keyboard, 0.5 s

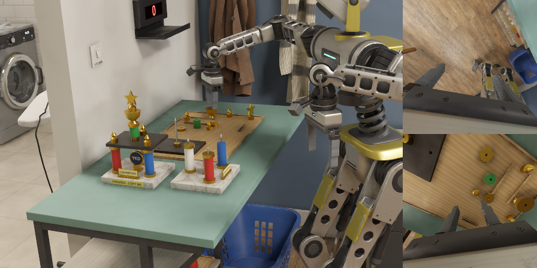R 6 676 2225, -5 100 -2, -35 0 94, 50. L 274 564 1386, 0 100 0, -26 0 96, 110. Base. Camera 793, -2 34 94, 100 5 0

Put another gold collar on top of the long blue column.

R> d2 f48 w61 i1 l2
